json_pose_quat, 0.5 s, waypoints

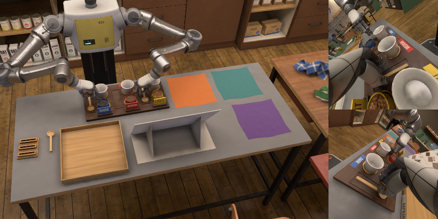R 465 -98 900, 1 2 -100, -1 100 2, 21, tips 15 32 134, 26 69 135, 7 69 135, -11 44 71. L 467 214 866, -1 1 -100, -3 100 1, 20, tips 16 -33 134, 25 -69 136, 7 -69 135, -11 -44 71. Base. Camera 1811 -68 2231, -64 20 -74, 26 97 3
{"right": {"position": [0.465, -0.098, 0.900], "rotation": [0.004, -0.003, 1.000, 0.009], "gripper": 0.021, "thumb": [0.015, 0.032, 0.134], "index": [0.026, 0.069, 0.135], "middle": [0.007, 0.069, 0.135], "ring": [-0.011, 0.044, 0.071]}, "left": {"position": [0.467, 0.214, 0.866], "rotation": [0.003, 0.017, -1.000, -0.003], "gripper": 0.020, "thumb": [0.016, -0.033, 0.134], "index": [0.025, -0.069, 0.136], "middle": [0.007, -0.069, 0.135], "ring": [-0.011, -0.044, 0.071]}, "base": [0.000, 0.000, 0.000]}

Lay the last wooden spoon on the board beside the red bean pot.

{"right": {"position": [0.471, -0.105, 0.946], "rotation": [0.001, 0.038, 0.999, 0.006], "index": [0.026, 0.068, 0.135]}, "left": {"position": [0.468, 0.213, 0.885], "thumb": [0.015, -0.033, 0.134]}}
